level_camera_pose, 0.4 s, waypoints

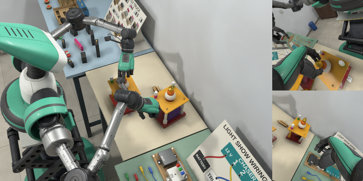R 49 982 680, 0 100 0, 92 0 40, 25, tips 14 27 125, 24 67 125, 6 67 125, -10 41 66, -21 39 59. L -65 1044 957, 0 100 1, 14 -1 99, 29, tips 14 -25 124, 24 -68 126, 6 -68 125, -10 -42 57, -22 -41 53. Base. Camera 1265, 0 77 64, 100 0 0
R512746420500600500592500540025t500500500i500500500m500500500r500500500l500500500 L484761489500600501514499599029t500500500i500500500m500500500r500500500l500500500 B500500500

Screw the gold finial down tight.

R512745420500600500592500540025r500500499l500500499 L483761489500600500434500576031t500501500i500499500r500501507l500501505
